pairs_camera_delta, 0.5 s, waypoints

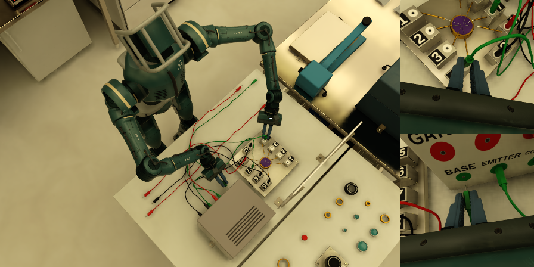R 115 238 1763, 53 73 43, -72 65 -24, 12. L 323 12 1810, -11 89 44, -98 -16 8, 12. Base. Camera 1783, -1 -37 -93

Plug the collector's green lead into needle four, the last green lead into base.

R: position x=+7 y=+5 z=-2 rotation rx=-0.4 ry=+0.3 rz=-0.1 grip=-12 | L: position x=+0 y=+3 z=+7 rotation rx=+0.8 ry=-0.1 rz=+0.0 grip=-12 | base forward=+0 left=+0 turn_left=+0.0
